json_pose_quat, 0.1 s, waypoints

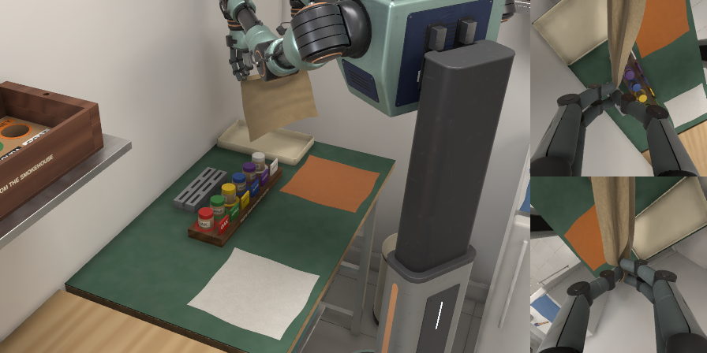R 630 -97 335, -18 2 -98, 98 2 -18, 0, tips 0 -1 144, 12 10 146, -12 13 145. L 629 109 340, -10 -7 -99, -99 -2 10, 0, tips 0 -1 143, 12 -12 145, -12 -11 145. Base. Camera -915 944 1106, 72 -43 -54, -50 -87 2
{"right": {"position": [0.630, -0.097, 0.335], "rotation": [0.071, -0.698, -0.711, 0.054], "gripper": 0.000, "thumb": [0.000, -0.001, 0.144], "index": [0.012, 0.010, 0.146], "middle": [-0.012, 0.013, 0.145]}, "left": {"position": [0.629, 0.109, 0.340], "rotation": [0.061, 0.712, -0.699, -0.011], "gripper": 0.000, "thumb": [0.000, -0.001, 0.143], "index": [0.012, -0.012, 0.145], "middle": [-0.012, -0.011, 0.145]}, "base": [0.000, 0.000, 0.000]}

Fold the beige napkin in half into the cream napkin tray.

{"right": {"position": [0.630, -0.098, 0.335], "rotation": [0.072, -0.699, -0.710, 0.054], "thumb": [0.000, 0.015, 0.134], "index": [0.012, -0.006, 0.139], "middle": [-0.012, 0.003, 0.141]}, "left": {"position": [0.628, 0.109, 0.340], "rotation": [0.057, 0.713, -0.699, -0.011], "gripper": 0.001, "thumb": [0.000, -0.016, 0.134], "index": [0.012, 0.001, 0.140], "middle": [-0.012, 0.003, 0.139]}, "base": [0.005, 0.002, -0.006]}
